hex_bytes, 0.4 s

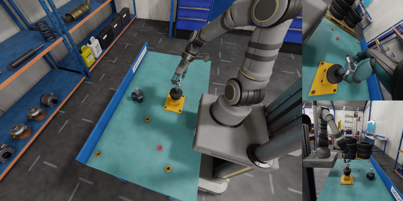R 133 544 528, 0 100 0, -75 0 -66, 42, tips 12 12 104, 18 67 105, 3 68 105. Base. Camera 747, -3 81 59, 100 4 0

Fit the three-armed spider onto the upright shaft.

8037F08387E57FF7E2A918238947BF7FC79A7DC8037CA7EB800800800
